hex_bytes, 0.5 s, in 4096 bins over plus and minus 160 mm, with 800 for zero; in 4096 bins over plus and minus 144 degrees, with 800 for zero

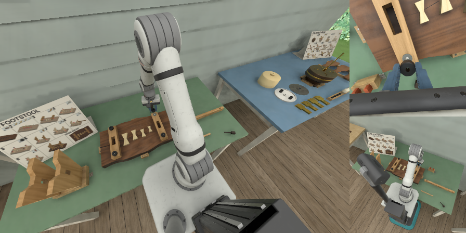R -152 640 523, 0 100 1, -99 0 -15, 29. Base. Camera 777, 0 81 59, 100 0 0

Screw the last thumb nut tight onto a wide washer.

7E67F69AA7F88067FFFFF800800800
